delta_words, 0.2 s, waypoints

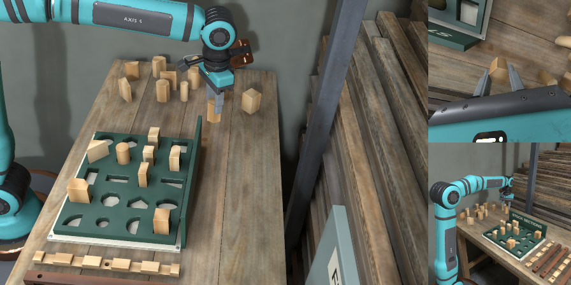R 30 692 930, 0 100 0, -45 0 89, 35. Camera 791, 3 67 75, 100 -4 0

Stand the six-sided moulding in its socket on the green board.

R left 61 up 17 near 24 tipaway 0 close 35
